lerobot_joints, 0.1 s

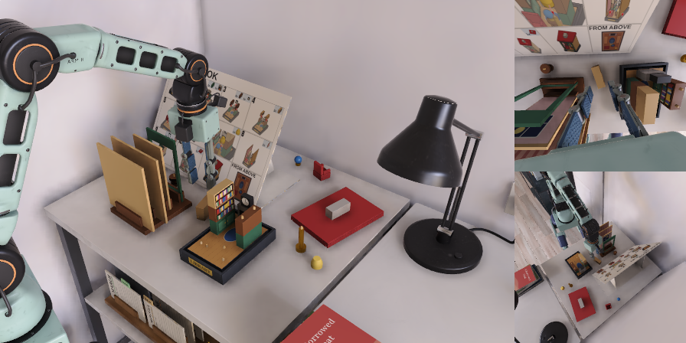R joints 1 19 13 99 -4 61 -12, 508 80 118, 3 1 -100, 42 -91 0, 38. Torso joints 184. Base. Camera 25 -810 817, 48 67 -57, 80 -60 -3
{"j1.pos": 1.3, "j2.pos": 19.2, "j3.pos": 12.9, "j4.pos": 98.5, "j5.pos": -4.3, "j6.pos": 60.8, "j7.pos": -12.1, "grip.pos": 28, "t1.pos": 183.7, "forward.pos": 0.0, "left.pos": 0.0, "turn_left.pos": 0.0}

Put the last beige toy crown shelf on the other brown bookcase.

{"j1.pos": 0.4, "j2.pos": 23.6, "j3.pos": 13.1, "j4.pos": 97.3, "j5.pos": -5.7, "j6.pos": 59.3, "j7.pos": -13.2, "grip.pos": 28, "t1.pos": 183.8, "forward.pos": 0.0, "left.pos": 0.0, "turn_left.pos": 0.0}
